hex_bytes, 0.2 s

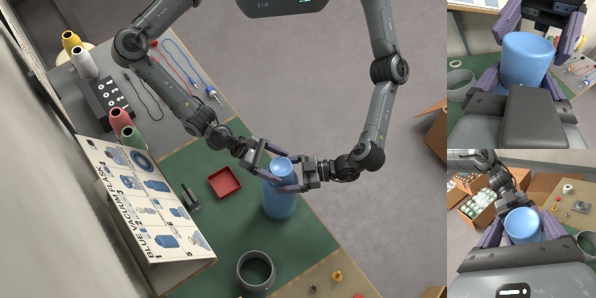R 58 1312 640, 85 46 -27, -30 1 -95, 81. L 57 1375 639, -99 17 -1, -1 0 100, 87. Camera 1627, -8 88 47, 100 9 0

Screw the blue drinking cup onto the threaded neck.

80080080080080080005C80080080080080080020B
